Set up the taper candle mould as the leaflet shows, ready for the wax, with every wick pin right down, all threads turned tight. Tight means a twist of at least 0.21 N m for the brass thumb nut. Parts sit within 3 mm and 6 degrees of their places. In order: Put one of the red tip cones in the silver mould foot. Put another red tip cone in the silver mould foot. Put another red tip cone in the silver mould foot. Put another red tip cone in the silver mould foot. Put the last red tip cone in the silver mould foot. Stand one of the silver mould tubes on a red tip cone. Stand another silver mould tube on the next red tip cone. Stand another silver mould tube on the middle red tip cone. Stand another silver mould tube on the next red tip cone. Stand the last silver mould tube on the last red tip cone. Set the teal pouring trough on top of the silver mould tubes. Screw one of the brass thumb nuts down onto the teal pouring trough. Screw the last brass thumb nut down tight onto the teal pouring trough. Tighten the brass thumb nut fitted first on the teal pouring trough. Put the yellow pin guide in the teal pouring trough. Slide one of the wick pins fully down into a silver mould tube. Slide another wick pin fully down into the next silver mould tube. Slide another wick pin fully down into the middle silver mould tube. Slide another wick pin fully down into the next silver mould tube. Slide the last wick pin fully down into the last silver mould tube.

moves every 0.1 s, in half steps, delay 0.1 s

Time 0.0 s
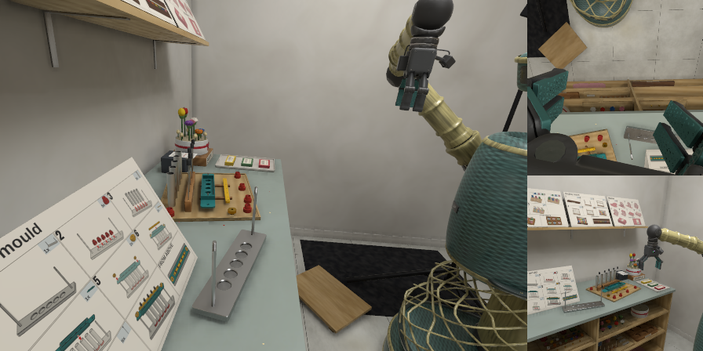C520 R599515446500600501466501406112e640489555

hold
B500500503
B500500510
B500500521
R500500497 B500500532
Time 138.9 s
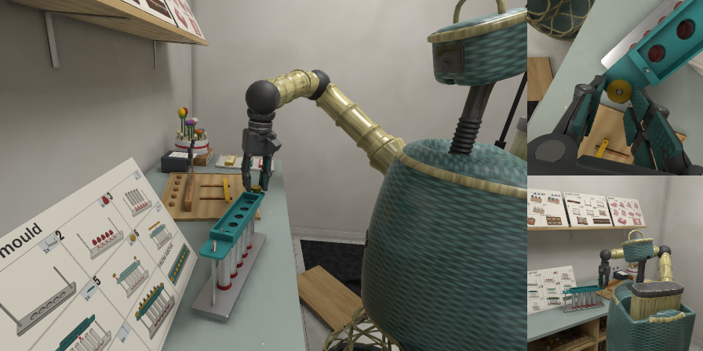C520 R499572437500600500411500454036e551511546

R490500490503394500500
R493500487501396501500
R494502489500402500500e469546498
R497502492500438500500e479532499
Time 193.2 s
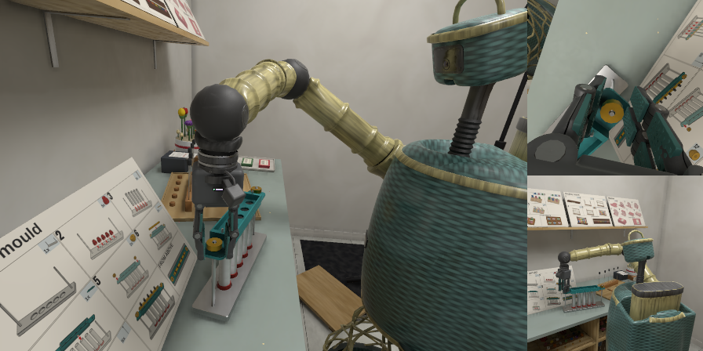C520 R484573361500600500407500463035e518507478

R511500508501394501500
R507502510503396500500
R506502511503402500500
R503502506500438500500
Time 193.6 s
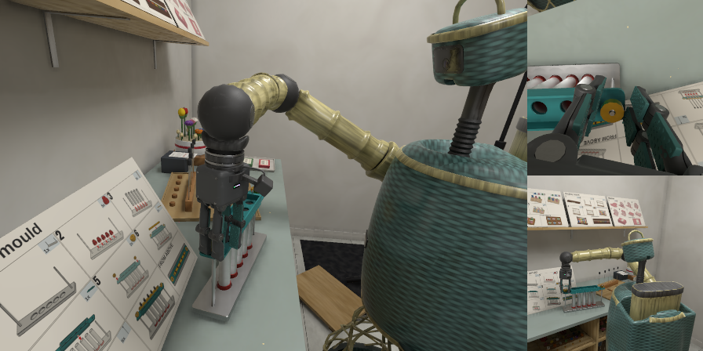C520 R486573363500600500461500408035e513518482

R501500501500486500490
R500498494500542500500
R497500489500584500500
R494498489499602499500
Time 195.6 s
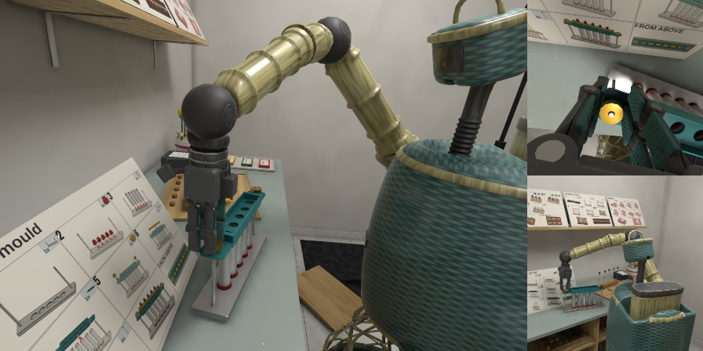C520 R479573366500600500525500597029e542476461

R501498490500416500500
R500502489500398500500
R503502486500394500500e454550530
R507500487500394500500
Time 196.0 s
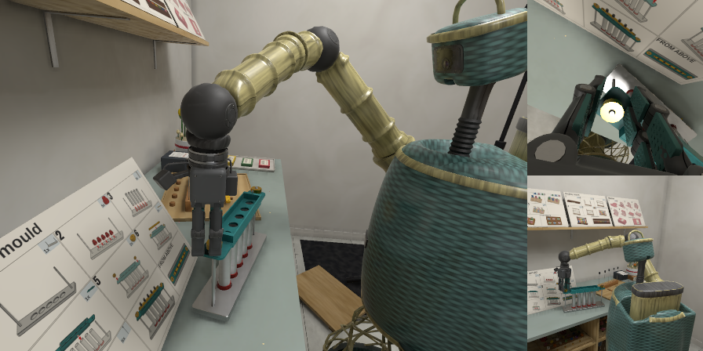C520 R479573364500600500465500594036e532486467

R510498490500394500500
R510500493500394500500
R511502494500396500500
R513502496501396501500
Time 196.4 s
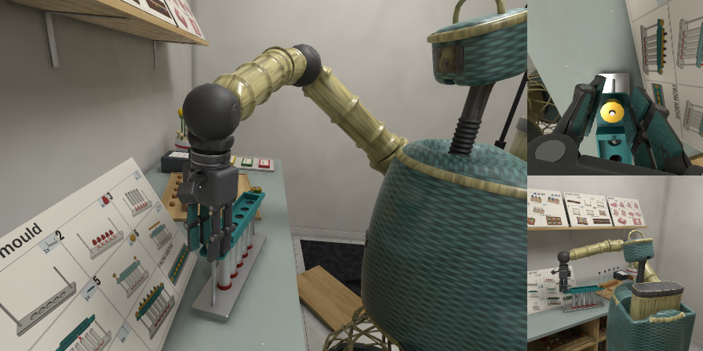C520 R481573362500600500408500540036e524498473

R513500498501394501500e472544517
R514500500500394500500
R514500503500396500500
R511502508500396500500
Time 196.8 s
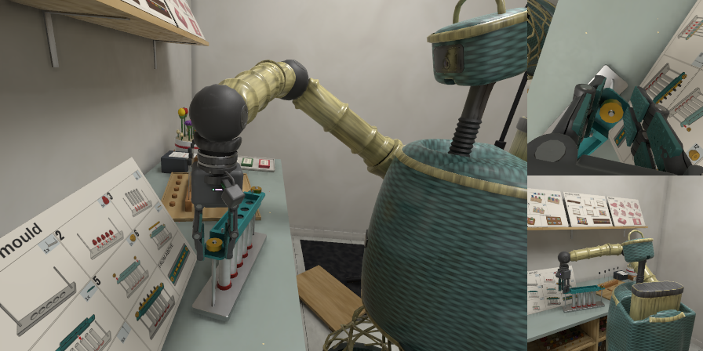C520 R484573361500600500407500463036e517508478

R510500510500394500500
R509500511501394501500
R506502511501402501500
R503502506500440500500
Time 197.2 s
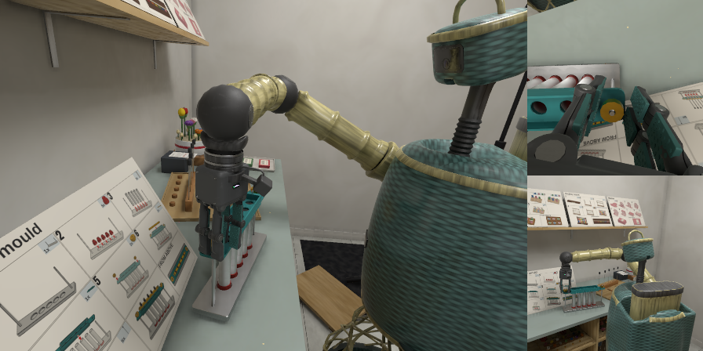C520 R486573364499600500461499408036e512518482

R501500501501478499500
hold
hold
R499500496500546500489
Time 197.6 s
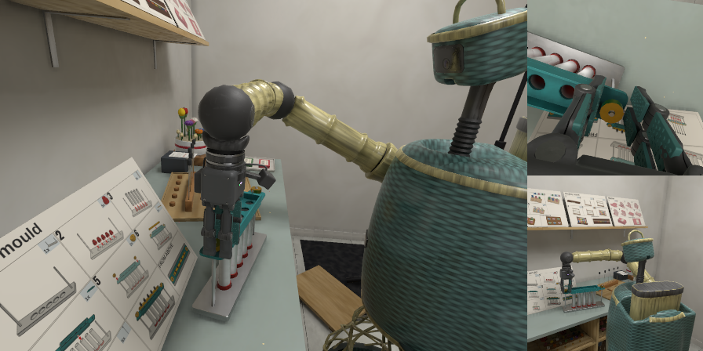C520 R486573364500600500478500402036e512520482

R494498492500590500500
R494496489500604500500
R493498490500606500500
R490498493500606500500e528444480
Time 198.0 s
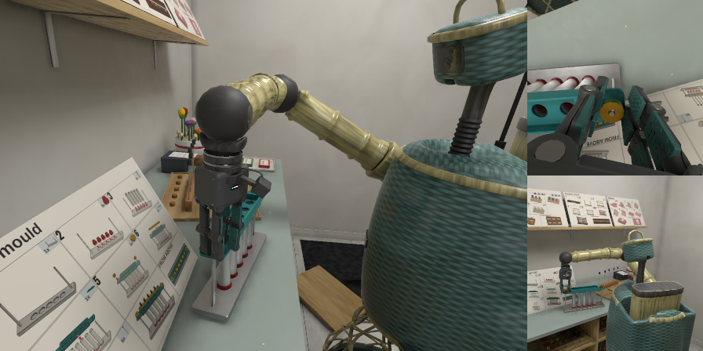C520 R485573362500600500426500433029e516511479

R489498494500606500494e531444480
R489496497500606500500e531448480
R489496500500606500500e534448480
R489496503500604500500e535446478
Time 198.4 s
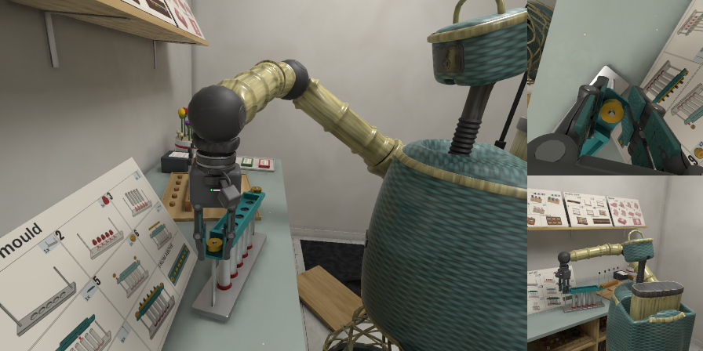C520 R482573361501600500400501507029e522500474

R489496506501604501500
R490496507501606501500
R492496509501606501500
R493496510501604499500
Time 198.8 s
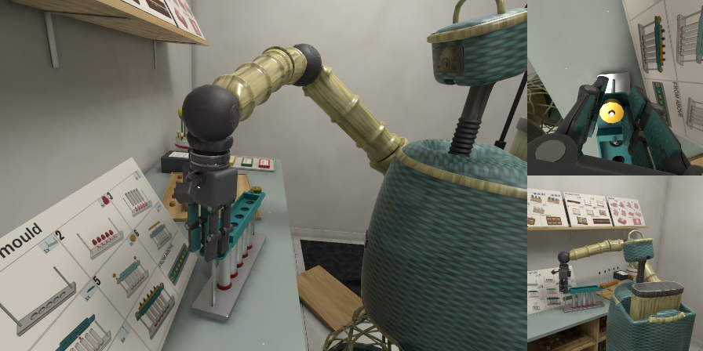C520 R480573363500600499435501576029e530489470

R496496513501604499500e549444467
R499496513501606499500
R502496513501598501500
R503496508501560501500
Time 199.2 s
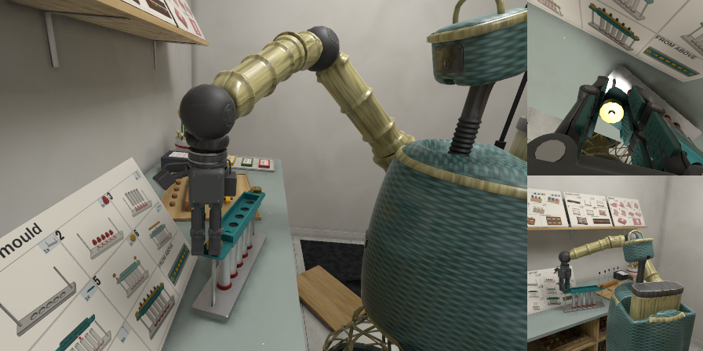C520 R479574365500600499508501600029e540478463

R501496501503514500510
R500496494501460499506
R501496490500416500500
R500502489500396500500e452550532
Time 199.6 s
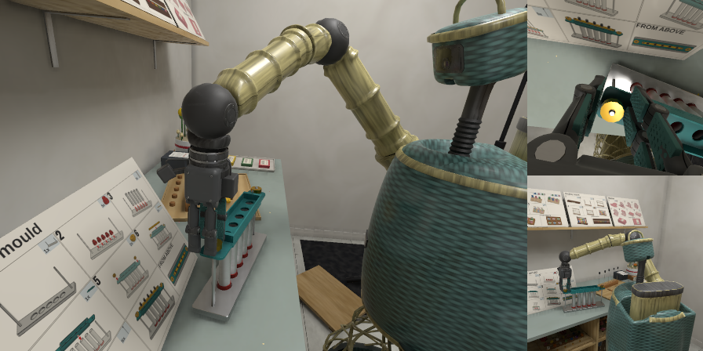C520 R479573365500600500504500600036e537481465

R503502489500394500500
R507500487501396501500
R507500490501394501500
R510500493500394500500
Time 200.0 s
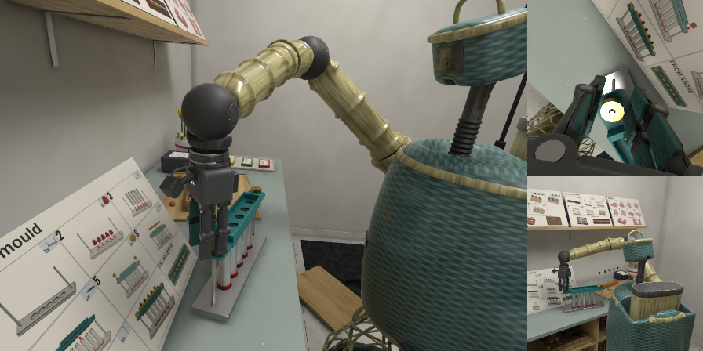C520 R480573363500600500431499573035e528492471

R513502493500396500500
R513500496500396500500e468546519
R513500498501394501500
R513502501501394501500
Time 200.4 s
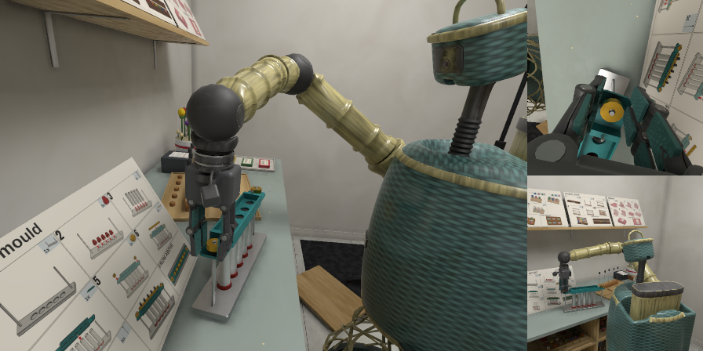C520 R482573361500600500400500502035e520503476

R514502505500396500500
R511500508500396500500
R510500510501394501500
R509502508501394501500
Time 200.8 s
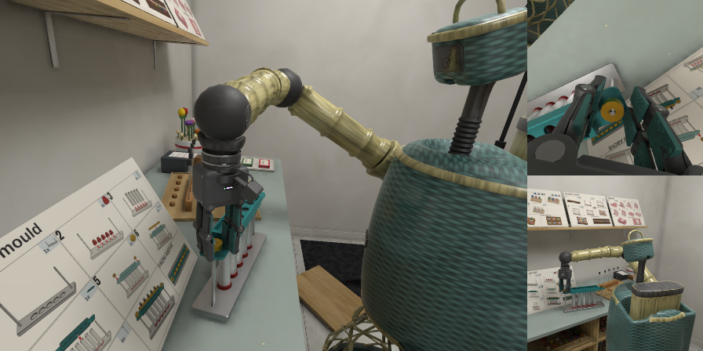C520 R485573363500600499429499430035e514514481

R507500510503402500500
R504500507501440499500
R501500501500486500490
R497500494500540500500
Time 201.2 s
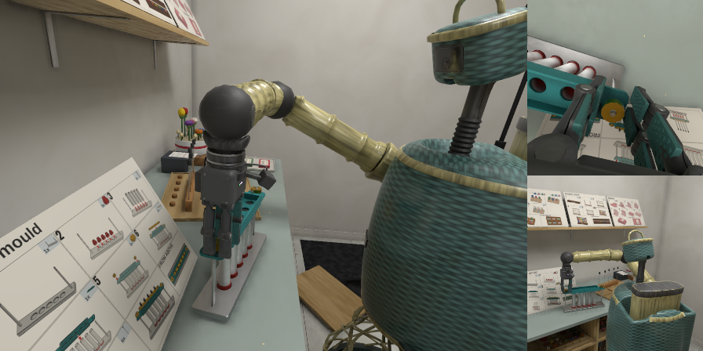C520 R486573364500600500477500403035e512520483

R496500490501584499500
R493500490501604499500
R491500492500608500500
R489500494500608500493
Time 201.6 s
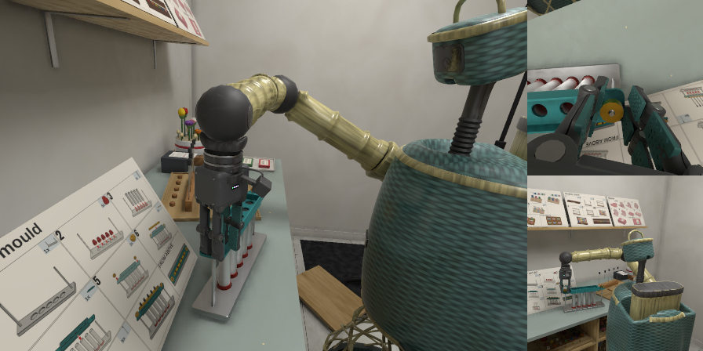C520 R485573362500600500426500433030e516511479

R489500497500608500504e531444480
R487500499500608500500
R487498502500608500500
R487498504500608500500
